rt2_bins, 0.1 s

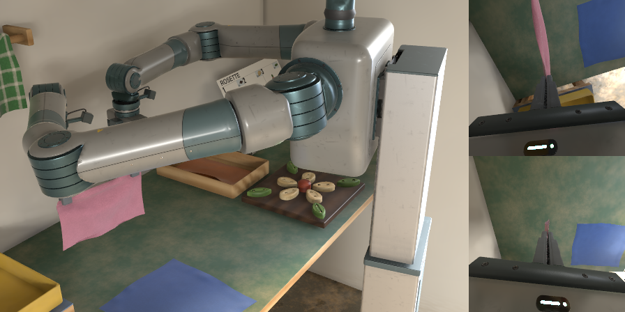R 578 62 215, 1 0 -100, -92 39 -1, 2. L 655 248 214, 0 0 -100, -92 39 0, 2. Base. Camera -219 1186 890, 37 -83 -43, -92 -40 -2

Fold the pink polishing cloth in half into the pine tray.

0 123 119 128 128 128 115 255 132 114 128 128 127 115 255 128 128 128
